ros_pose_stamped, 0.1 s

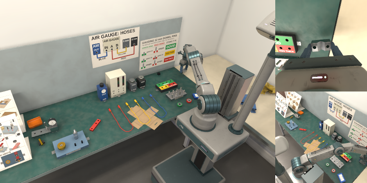R -322 -589 893, 0 1 -100, -99 -13 0, 64. Base. Camera 907 505 1908, -43 -65 -63, -85 53 3
pose: {position: {x: -0.3224, y: -0.5894, z: 0.8933}, orientation: {x: -0.753, y: 0.658, z: 0.002, w: 0.003}}
gripper: {position: 0.0637}
base: {forward: 0.0000, left: 0.0000, turn_left: 0.000}

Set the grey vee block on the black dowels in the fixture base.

pose: {position: {x: -0.3226, y: -0.5895, z: 0.8964}, orientation: {x: -0.753, y: 0.658, z: 0.002, w: 0.004}}
gripper: {position: 0.0542}
base: {forward: -0.0002, left: 0.0000, turn_left: 0.000}
